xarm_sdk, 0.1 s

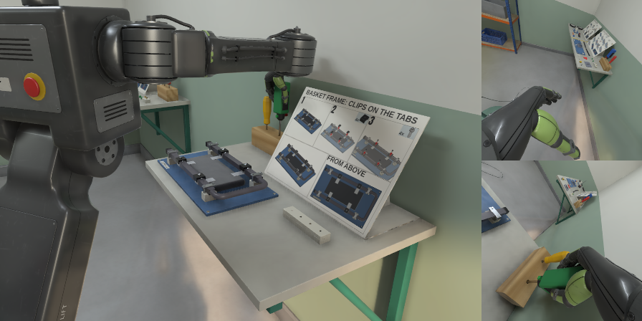R 674 -287 203, 26 -18 -95, 58 82 0, 36, tips 15 20 125, 22 70 126, 4 71 126, -13 72 121, -27 67 109. L 333 481 368, 57 -50 -65, -45 -85 27, 96, tips 15 12 123, 21 -106 124, 4 -106 125, -13 -107 122, -28 -104 102. Base. Camera -515 -598 467, 87 33 -37, 36 -93 0
right.set_servo_cartesian([674.0, -287.4, 202.8, 180.0, 18.7, 144.8])
right.set_gripper_position(320)
right.move_thumb(14.5, 19.7, 124.6)
right.move_index(21.5, 70.3, 125.9)
right.move_middle(4.5, 71.2, 125.6)
right.move_ring(-12.8, 71.5, 120.9)
right.move_little(-27.2, 66.5, 109.2)
left.set_servo_cartesian([333.1, 481.0, 367.6, 157.6, -45.7, -11.5])
left.set_gripper_position(850)
left.move_thumb(15.0, 12.0, 123.1)
left.move_index(21.1, -105.6, 124.2)
left.move_middle(4.0, -106.2, 125.3)
left.move_ring(-12.6, -106.9, 121.5)
left.move_little(-28.2, -104.4, 102.2)
base.move(0.0, 0.0, 0.0)

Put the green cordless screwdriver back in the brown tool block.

right.set_servo_cartesian([674.3, -287.2, 180.7, 180.1, 18.7, 144.8])
right.set_gripper_position(184)
right.move_thumb(13.4, 51.9, 114.7)
right.move_index(20.9, 53.5, 121.6)
right.move_middle(4.4, 62.2, 122.3)
right.move_ring(-12.3, 64.9, 119.4)
right.move_little(-27.1, 66.5, 109.2)
left.set_servo_cartesian([332.8, 481.1, 367.7, 157.7, -45.8, -11.5])
base.move(-0.1, 0.0, 0.0)
